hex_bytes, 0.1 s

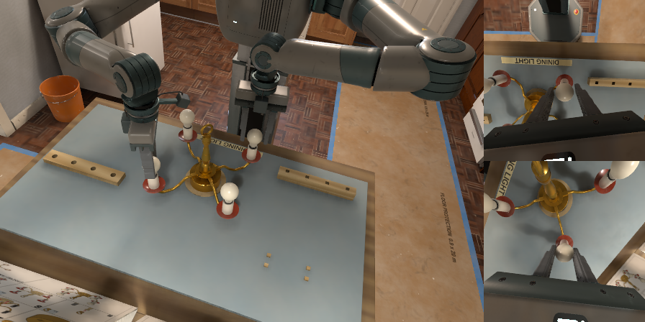R -162 622 538, 0 100 0, 10 0 -100, 42. L 99 621 669, 0 100 0, 99 0 -11, 54. Base. Camera 757, 8 73 68, 99 -10 0

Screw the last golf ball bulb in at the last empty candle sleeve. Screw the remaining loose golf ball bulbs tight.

80B8027F780380087EBBB806801806802804553945800800800
